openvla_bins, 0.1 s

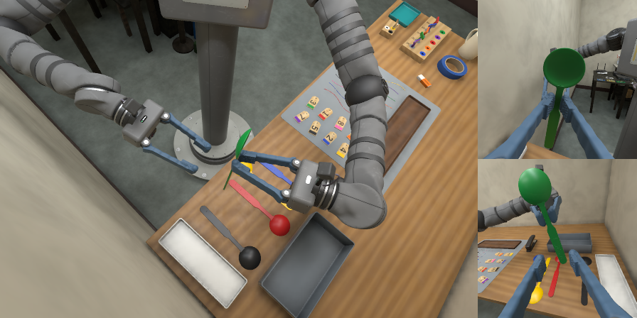R -95 -5 590, 83 53 15, -44 80 -40, 44. L 3 6 533, -92 -34 17, 38 -75 54, 10. Camera 787, 9 -38 -92

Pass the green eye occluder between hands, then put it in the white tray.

130 129 128 121 130 121 91 128 126 125 133 119 131 1
